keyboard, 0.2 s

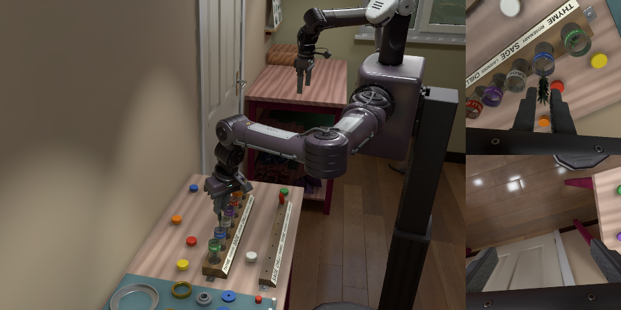R 299 546 1743, 0 100 0, -41 0 -91, 110. L -31 728 1105, -13 98 16, -81 -1 -59, 15. Base. Camera 912, 0 44 90, 100 -1 0

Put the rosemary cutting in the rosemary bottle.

L> d1 f20 s1 x1
